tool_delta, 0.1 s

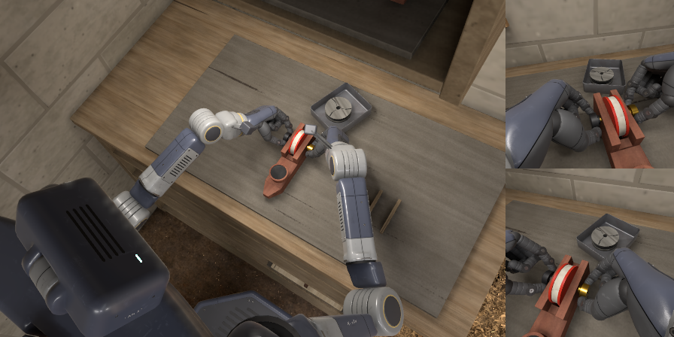R -3 1105 587, -57 81 18, 50 16 85, 11, tips 15 26 124, 16 60 125, 6 44 68, -10 40 60, -21 40 54. L -74 1105 628, 53 82 -23, -50 9 -86, 12, tips 15 -27 124, 15 -65 125, 7 -43 65, -9 -41 58, -21 -40 53. Base. Camera 1165, -13 89 43, 99 14 0

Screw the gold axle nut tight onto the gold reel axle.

R500501500525499518489t501515496i502486495m500500498r500501498l500501498 L500501501525500518488t501485496i502514496m500499498r499499499l500499499 B500500500
